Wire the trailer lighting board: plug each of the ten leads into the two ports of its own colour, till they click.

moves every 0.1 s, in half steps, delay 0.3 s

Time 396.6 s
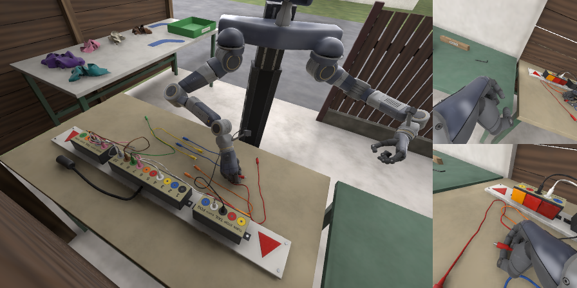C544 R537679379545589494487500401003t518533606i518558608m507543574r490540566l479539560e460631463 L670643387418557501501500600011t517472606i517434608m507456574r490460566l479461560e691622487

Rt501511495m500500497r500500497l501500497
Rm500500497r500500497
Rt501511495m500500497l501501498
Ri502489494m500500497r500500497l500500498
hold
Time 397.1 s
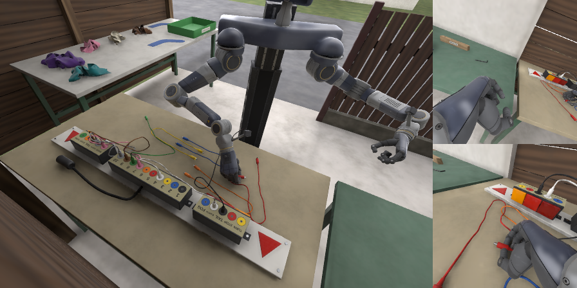C544 R537679379545589494487500401000t518534606i519556607m507544571r490540563l479539556e460631463 L670643387418557501501500600011t517472606i517434608m507456574r490460566l479461560e691622487

Rm500500497r500501497l500500498
R500488502
R500462502t501511494m500500497r500501498l500501498
R500438500499498506500t501510495i502490495r500501498
R500430500500492516500t500506497i501493497m500501498e485444452
R501430494503486526500t500505498i501494498r499501499l500501499e488420428
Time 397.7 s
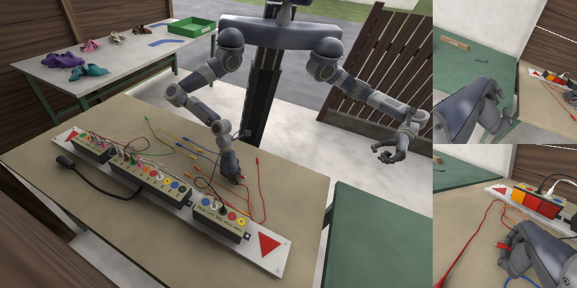C544 R537678379545589494487500401000t518535606i519556607m507544566r490541558l479540553e459631463 L670643387418557501501500600011t517472606i517434608m507456574r490460566l479461560e691622487

R502430486504480539500t500507497i501493496m500501499r499501499
R502434478501474546500t501508496i502491495r499501499
R501442472499472548500t500506498i501494497r500501499
R497450468497472550500e532410427
R494460461493472549500
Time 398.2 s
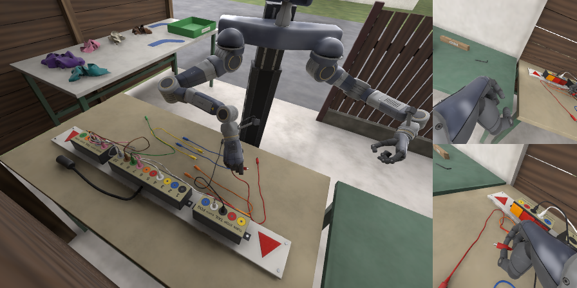C544 R536661377527596499496500400002t518534606i518557608m507545563r490542556l478541551e457614448 L669643387418557501501500600011t517472606i517434608m507456574r490460566l479461560e691622487

R493470457491474549500t501506497
R493480457489474549500i501493496
R491486457485472549500t501508496i501492495e542454462
R491490455483472546500t501509496i502491495
R489492455479474546500t501510495i502490494
